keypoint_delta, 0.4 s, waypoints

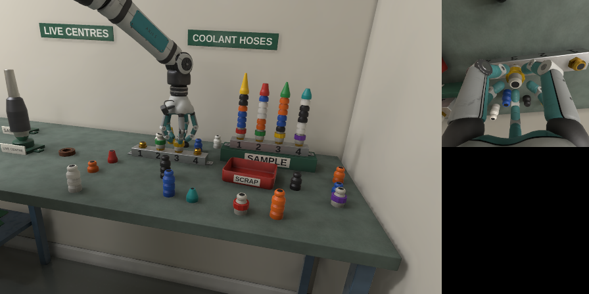R -133 285 889, 0 100 0, -30 0 95, 46, tips 0 -30 147, 30 -10 147, 18 25 147, -18 25 147, -29 -9 146. Base. Camera 1231, 2 33 94, 100 -6 0

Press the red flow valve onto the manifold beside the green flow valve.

R500494499499500505502500496t500500499i499501500m499499500r500499500l500500499
